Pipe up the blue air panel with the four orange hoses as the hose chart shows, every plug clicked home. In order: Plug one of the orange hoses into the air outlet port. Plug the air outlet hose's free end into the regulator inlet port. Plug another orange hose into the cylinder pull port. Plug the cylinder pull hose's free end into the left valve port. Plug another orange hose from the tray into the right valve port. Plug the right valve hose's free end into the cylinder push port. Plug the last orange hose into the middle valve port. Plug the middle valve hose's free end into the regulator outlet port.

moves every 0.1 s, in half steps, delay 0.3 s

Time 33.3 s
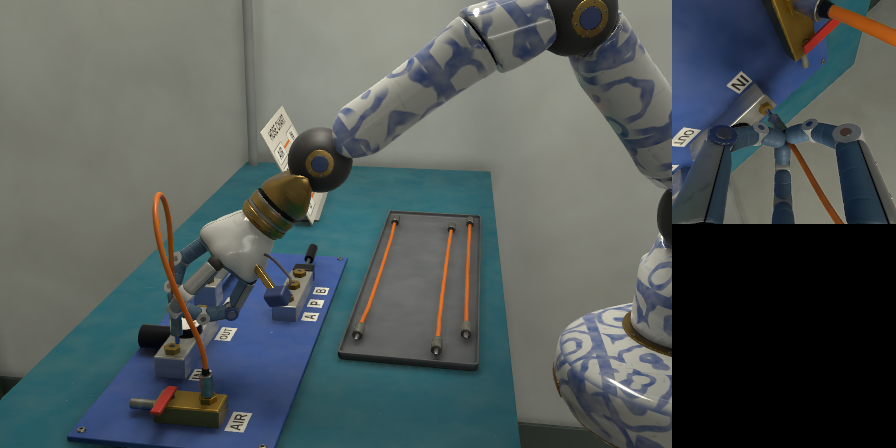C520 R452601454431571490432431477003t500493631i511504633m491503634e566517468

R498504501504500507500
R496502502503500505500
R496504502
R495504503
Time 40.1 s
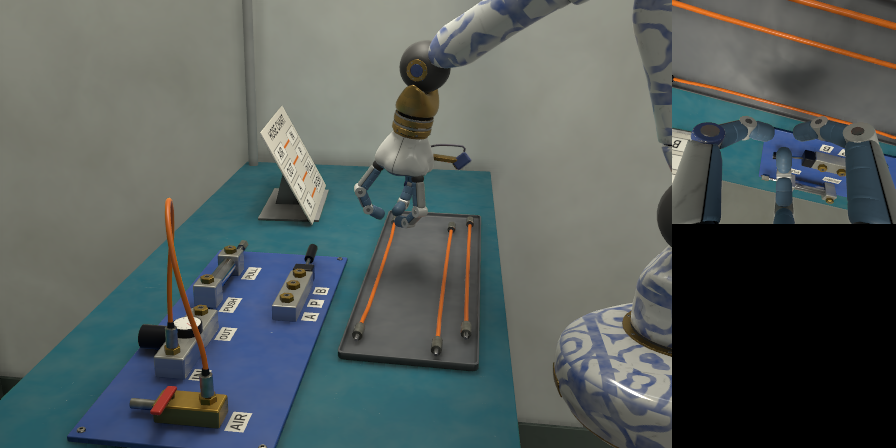C520 R525602541487598515459508409024t500480633i517510633m482510633e596501497

R565504588521478480500
R563508584519480481500
R551520570515484485500
R537534557512488489500
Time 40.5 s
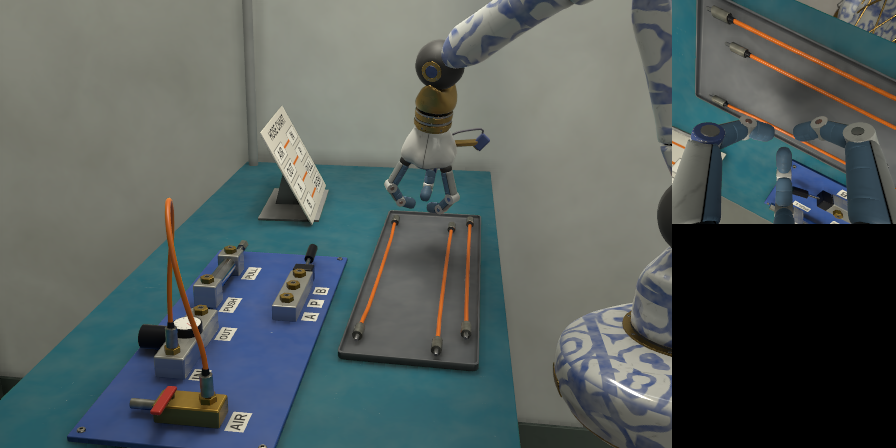C520 R538602558497597525473524407024t500480633i517510633m482510633e596502499

R520540537
R508536519
R501520506
hold
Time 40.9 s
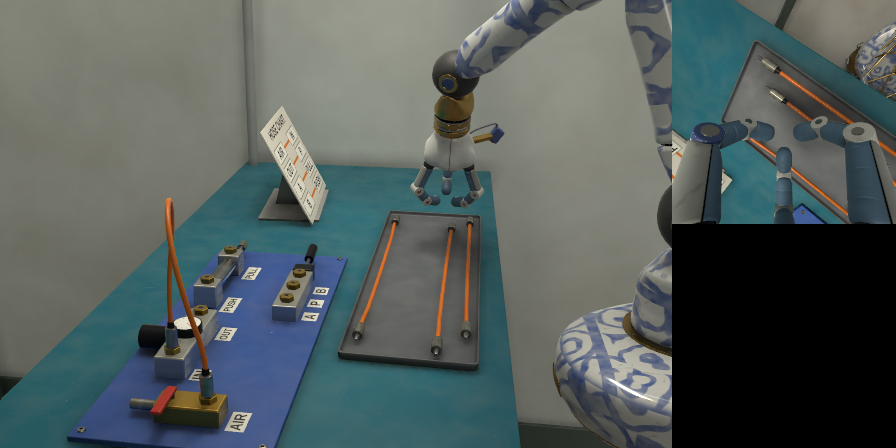C520 R550607574504593536489536407024t500480633i517510633m482510633e594504504

hold
R502512504
R505526509502498499500
R505536513
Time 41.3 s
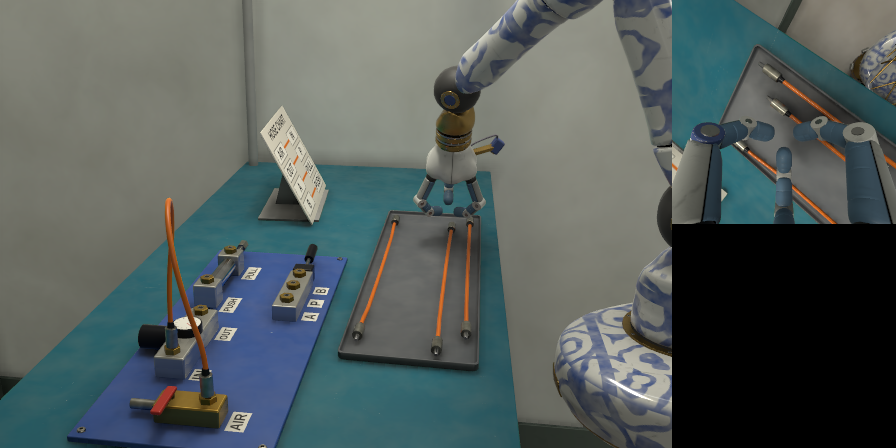C520 R550611576504593537489537408024t500480633i517510633m482510633e593504505

R504536512502498499500
R505532509
R503526505500498500500
R501522506
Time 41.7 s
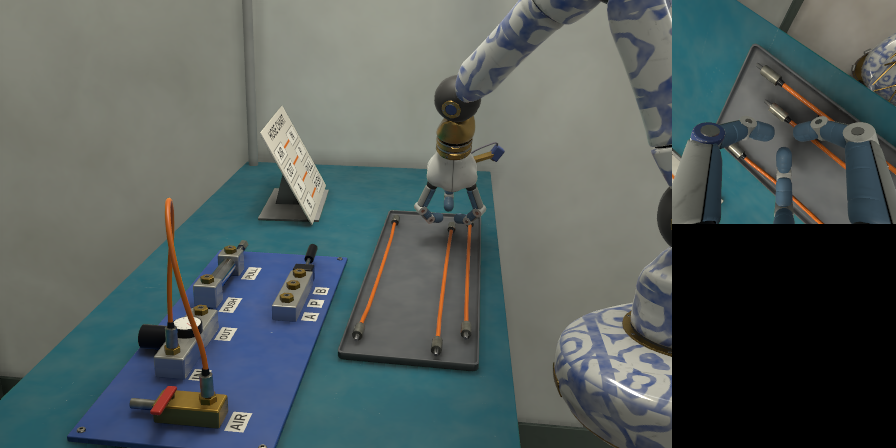C520 R551615577504593537490538408024t500480633i517510633m482510633e591506507

R501520506
hold
R501510502
hold
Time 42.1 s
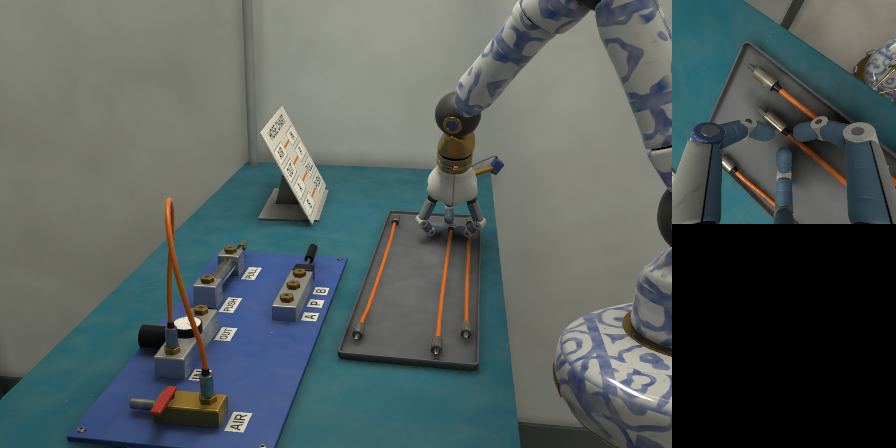C520 R552622579504593538491538408024t500480632i517510633m482510633e587508511

Rt500500502
hold
Rt500500503
hold
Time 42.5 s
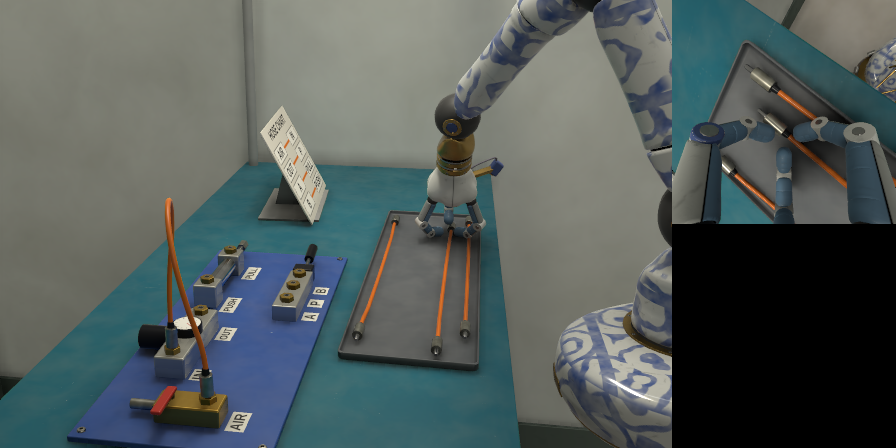C520 R552622579504592538491538408024t500480631i517510633m482510633e587508511

hold
Ri501499500
Rt500499503
hold
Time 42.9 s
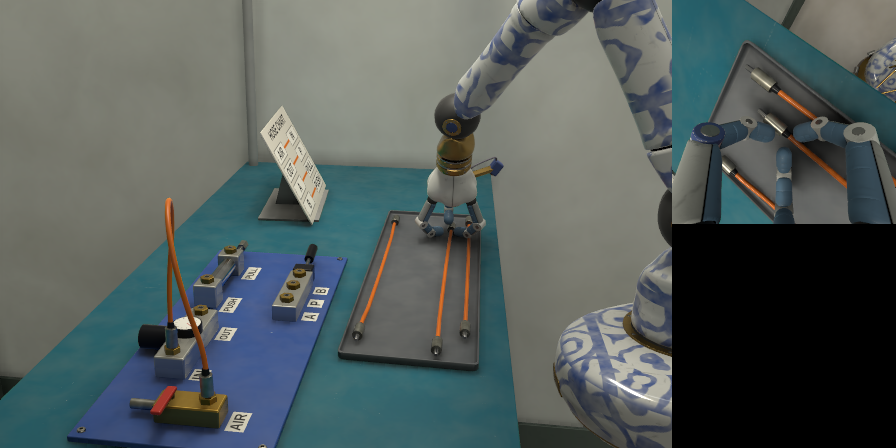C520 R552622579504592538491538408024t500481632i517510633m482510633e587508511

Rt500502502i497498501m504497500
R501512502t500503501i496498500m505497499
Ri496498500
R500514500i495498500m505497500
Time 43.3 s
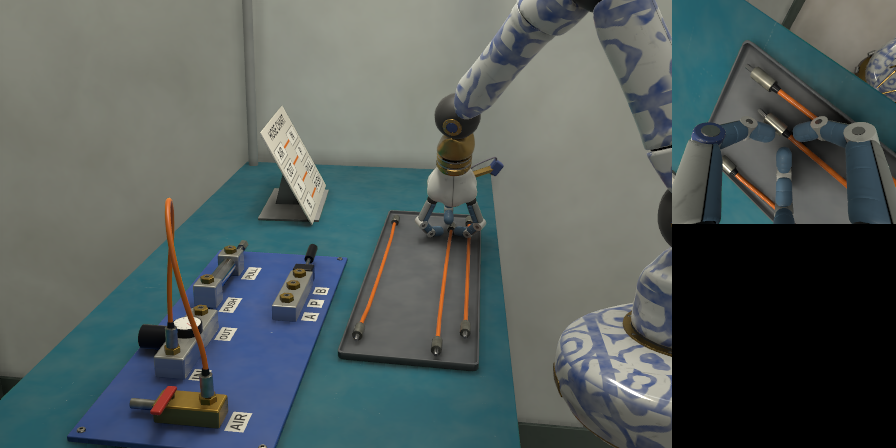C520 R552622579504592538491538408024t500481632i517510632m482510633e587508510

R500516500i496498500m504498500
Rt500502502i495498500m504498500
Rt500498502i500501500m505498500
Rm504498500
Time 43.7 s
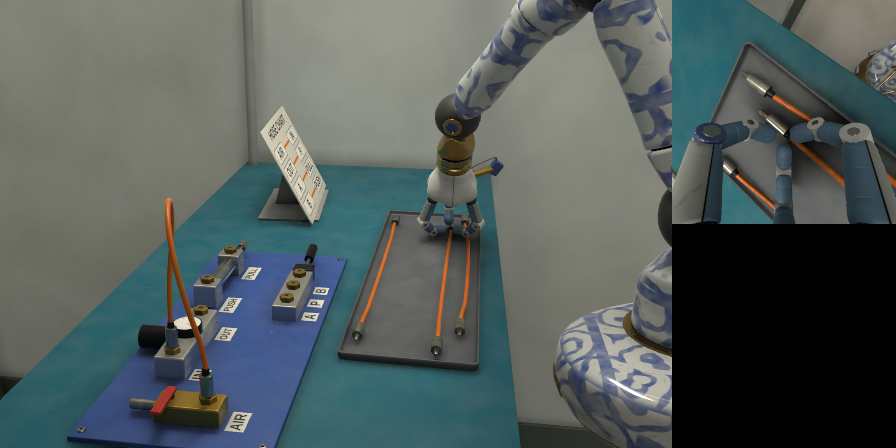C520 R552622580504592538491538408015t500482631i514507633m488507633e587508511

R500512500t500498502m504497500
R500500500i500501500m504497500
R500488500m504497500
R500476500t500500501i498501500m502499499
